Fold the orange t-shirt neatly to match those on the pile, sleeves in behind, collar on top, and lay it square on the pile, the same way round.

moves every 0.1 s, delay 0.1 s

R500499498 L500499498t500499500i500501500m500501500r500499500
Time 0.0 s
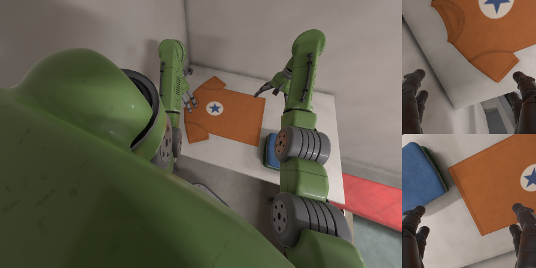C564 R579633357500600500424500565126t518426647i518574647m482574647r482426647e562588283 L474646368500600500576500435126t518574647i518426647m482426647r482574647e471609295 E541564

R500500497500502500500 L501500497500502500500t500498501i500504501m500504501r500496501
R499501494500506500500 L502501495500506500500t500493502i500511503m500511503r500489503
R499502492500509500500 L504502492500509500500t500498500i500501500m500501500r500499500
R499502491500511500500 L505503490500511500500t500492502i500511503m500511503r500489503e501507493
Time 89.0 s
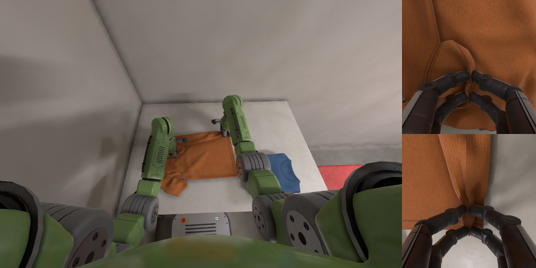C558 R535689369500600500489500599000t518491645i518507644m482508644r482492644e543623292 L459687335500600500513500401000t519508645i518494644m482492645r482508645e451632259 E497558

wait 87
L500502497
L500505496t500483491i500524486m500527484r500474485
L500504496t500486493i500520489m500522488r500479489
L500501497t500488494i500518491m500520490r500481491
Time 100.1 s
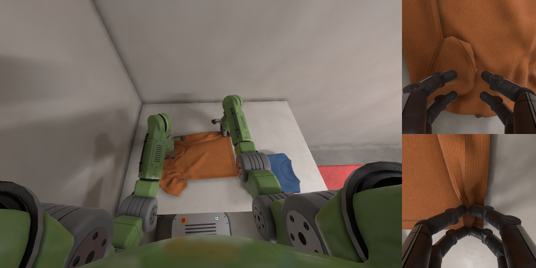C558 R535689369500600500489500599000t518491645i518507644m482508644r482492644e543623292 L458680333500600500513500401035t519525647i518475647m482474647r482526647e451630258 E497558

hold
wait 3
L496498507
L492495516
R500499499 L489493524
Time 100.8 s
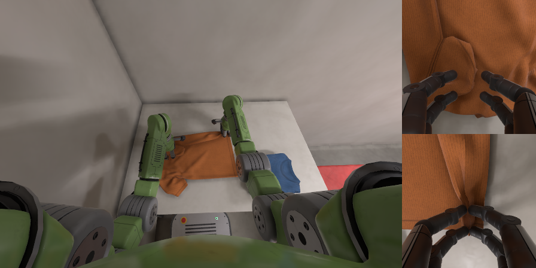C558 R535689369500600500489500599000t518491645i518507644m482508644r482492644e543623293 L457679336500600499513500401035t519525647i518475647m482474647r482526647e451629261 E497558

L487493527
L487492528501500500500
L487492528
L489492525
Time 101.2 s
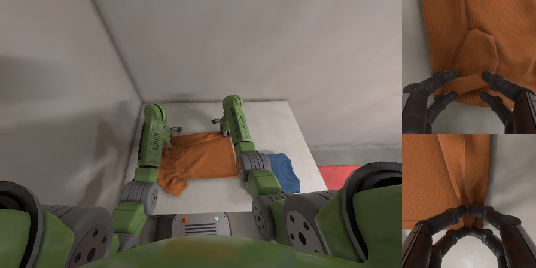C558 R536689369500600500489500599000t518491645i518507644m482508644r482492644e543623292 L452677347500600499513499401035t519525647i518475647m482474647r482526647e450626272 E497558

L491494519
L494496511
L498498503
hold
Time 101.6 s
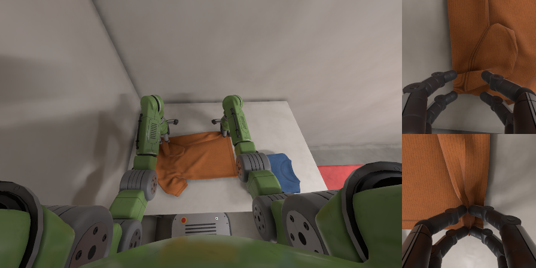C558 R536689369500600500489500599000t518491645i518507644m482508644r482492644e543623292 L449675354500600500513500401035t519525647i518475647m482474647r482526647e449624278 E497558

hold
hold
hold
hold
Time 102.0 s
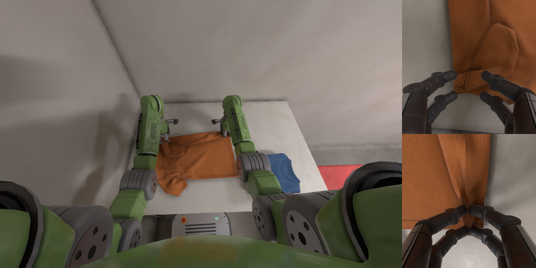C558 R536689369500600500489500599000t518491645i518507644m482508644r482492644e543623292 L449675354500600500513500401035t519525647i518475647m482474647r482526647e449624278 E497558

hold
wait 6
L499507500t500497500i500503500m500503500r500497500
L498514501t500495499i500507498m500507498r500493498
L498517501t500498500i500502500m500502500r500497500
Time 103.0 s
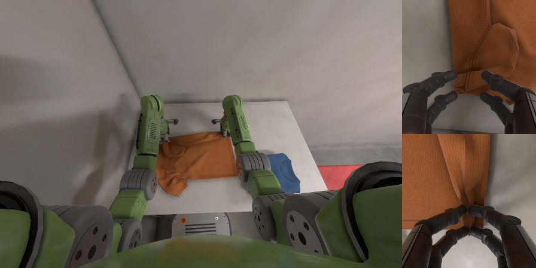C558 R536689369500600500489500599000t518491645i518507644m482508644r482492644e543623292 L448677354500600500513500401032t519524647i518476647m482476646r482524647e449625278 E497558

L498517501t500496500i500504500m500504500r500495500
L498517501t500496501i500503501m500503501r500496501
L498517500r500495500
L498513500t500496500i500504500m500504500r500496500
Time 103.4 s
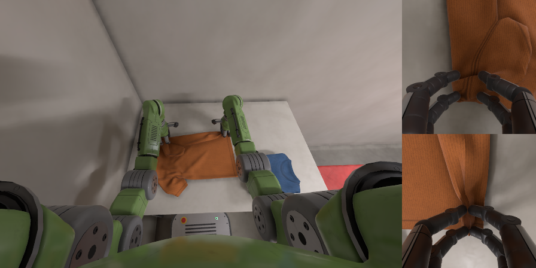C558 R536689369500600500489500599000t518490645i518507644m482508644r482492644e543623292 L448684355500600500513500401022t519519647i518480646m482480646r482519647e449628278 E497558

L499510499t500497499i500503499r500497499
L499509499t500492497i500511496m500511496r500489496
L500509499t500499500i500501500m500501500r500498500
L500505499t500496499i500505499m500505498r500494498
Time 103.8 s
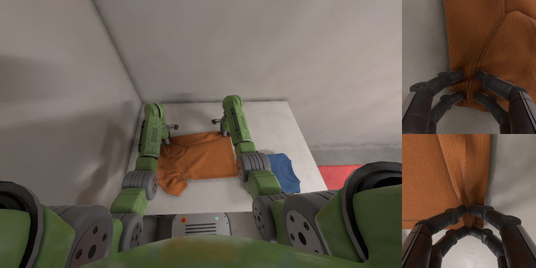C558 R536689369500600500489500599000t518490645i518507644m482508644r482492644e543623292 L447689355500600500513500401009t519513645i518487645m482487645r482512645e449629278 E497558

Lt500494498i500508497m500508497r500491497
hold
Lt500497499i500505499m500505499r500495499
Lt500501501i500499501m500501501r500499500
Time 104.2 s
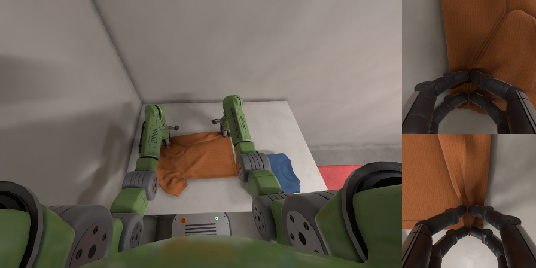C558 R536689369500600500489500599000t518490645i518507644m482508644r482492644e543623292 L447690355500600500513500401000t519508644i518493643m482491643r482508644e449629278 E497558

Li500497502m500499502r500500501
Lt500502501r500501501
Li500497502m500498501
Lt500501501r500501501
Lt500501501i500498501m500498501
Lm500498501r500502501
hold
hold
hold
Li500499501
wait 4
L498502499
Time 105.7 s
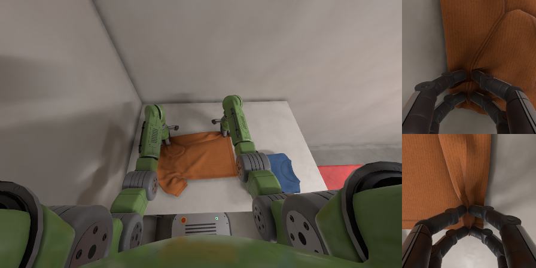C558 R536689369500600500489500599000t518490645i518507644m482508644r482492644e543623292 L447690355500600500513500401007t519511646i518488647m482489646r482510646e449629278 E497558

L497503499
L495503499
L493502498
L492502498
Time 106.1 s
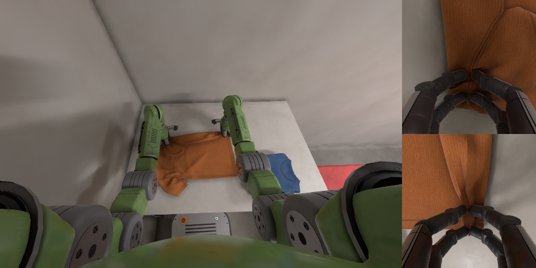C558 R535689369500600500489500599000t518490645i518507644m482508644r482492644e543623292 L445690356500600500513500401006t519511646i518488647m482489645r482509646e448629278 E497558

L492503498
L491503498
L491503498
L492503498
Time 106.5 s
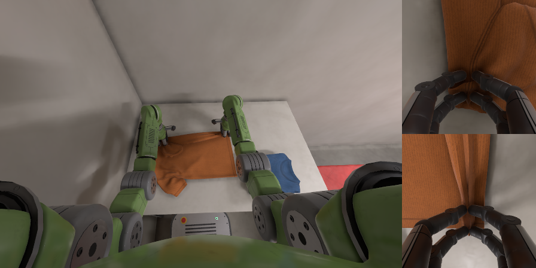C558 R535689369500600500489500599000t518490645i518507644m482508644r482492644e543623292 L442690355500600500513500401006t519511646i518488647m482489645r482509646e447629278 E497558

L492503498
L491503498
L491503498
L491503498
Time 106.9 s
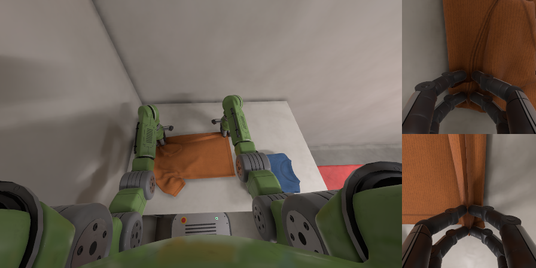C558 R535689369500600500489500599000t519490645i518507644m482508644r482492644e543623292 L439690355500600500513500401006t519511646i518489646m482489645r482509645e446629278 E497558

L491503497
L491504497
L492504498
L494503498
